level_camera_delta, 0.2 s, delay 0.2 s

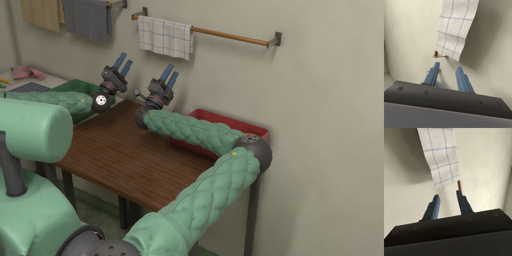R -63 615 1558, 44 -61 66, -34 -79 -51, 40. L -254 618 1687, 44 -62 65, 35 79 51, 40. Camera 903, 1 48 88, 100 -2 0

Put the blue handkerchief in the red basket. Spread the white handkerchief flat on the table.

R509500513503500497500 L509499512504500498500
